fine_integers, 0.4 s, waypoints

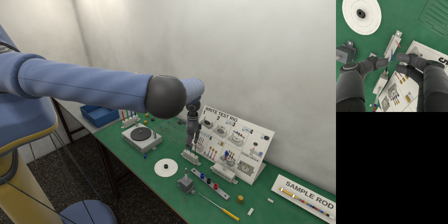R 754 -443 923, -1 0 -100, 86 51 -1, 16, tips 0 -20 158, 15 19 160, -15 19 160. Base. Camera 183 -1046 1653, 48 70 -52, 80 -59 -5
75440,-44281,92272,-15589,-27221,94,1596,0,-1960,15832,1517,1887,16035,-1517,1885,15995,0,0,0

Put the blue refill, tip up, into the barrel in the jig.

75449,-44291,92260,-15585,-27220,101,626,0,-1461,15832,1517,1387,16035,-1517,1385,15996,3,-1,0
